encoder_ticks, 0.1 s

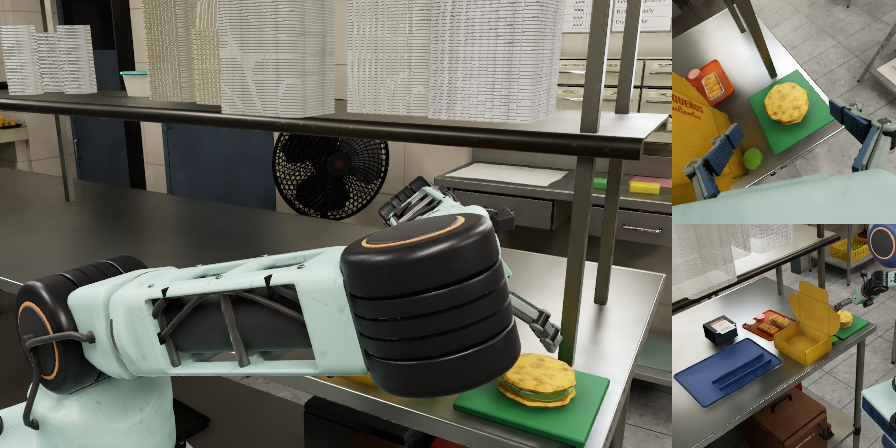R joints 82 74 93 130 -115 57 -115, 567 -104 146, 70 -2 -71, -3 -100 -1, 137. Torso joints 409. Base. Camera -155 -561 532, 63 72 -27, 75 -66 -1
2977,2888,3109,3532,737,2694,740,137,409,0,0,2048

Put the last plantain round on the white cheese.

done
